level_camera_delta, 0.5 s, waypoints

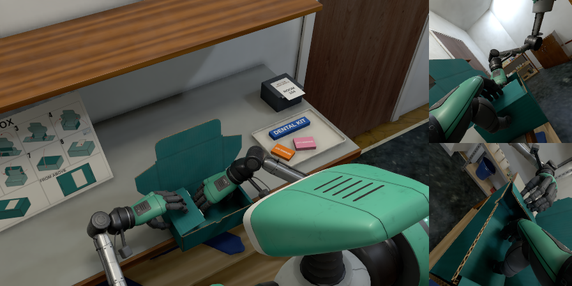R -9 1093 837, -15 96 23, -87 -2 -49, 58, tips 11 15 124, 18 90 124, 4 85 125, -12 86 121, -28 88 109. L -116 1031 749, 53 79 31, -69 62 -39, 48, tips 15 -15 124, 21 -80 125, 4 -78 124, -12 -79 122, -28 -80 109. Base. Camera 1110, 0 70 71, 100 1 0

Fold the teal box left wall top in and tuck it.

R503518502499500497505t504495501i503498501m500500500r500500500l500500500 L504508506485499526501t500500500i500502500m500498501r500500500l500501500 B500500500
